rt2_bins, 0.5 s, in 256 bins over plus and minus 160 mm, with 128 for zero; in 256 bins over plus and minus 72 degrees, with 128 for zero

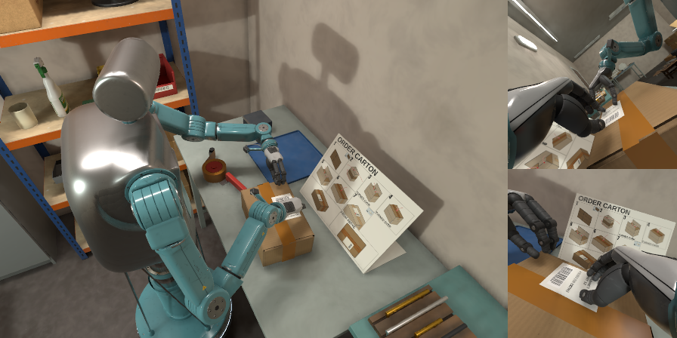R 464 -145 903, 18 45 -88, 98 -15 13, 30, tips 15 25 124, 21 70 125, 4 71 125. L 484 -32 932, -10 -67 -74, 3 74 -67, 23, tips 16 -27 124, 21 -65 125, 5 -65 125. Base. Camera 69 -745 1795, 29 66 -70, 91 -42 -2

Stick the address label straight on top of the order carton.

0 134 165 128 128 128 128 167 128 124 128 128 129 129 128 128 129 137 182 177 145 125 128 198 128 127 128 128 128 128 127 128 129 128 128 128
